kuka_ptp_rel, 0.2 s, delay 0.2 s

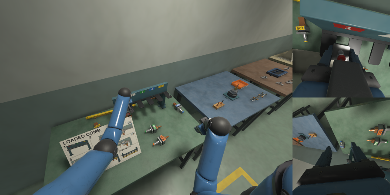R joints 23 5 140 0 -110 -43, 457 -374 299, 52 -22 -83, -23 90 -38, 63. L joints -15 43 65 -12 -91 33, 722 86 220, 33 12 -94, 33 -94 0, 54. Torso joints 801. Base. Head -6 42. Camera 116 -9 874, 73 -8 -67, -11 -99 0

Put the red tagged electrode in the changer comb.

L: PTP_REL {A1 0.49, A2 1.54, A3 -3.05, A4 0.14, A5 1.57, A6 -0.17}
L: GRIP(43.7)
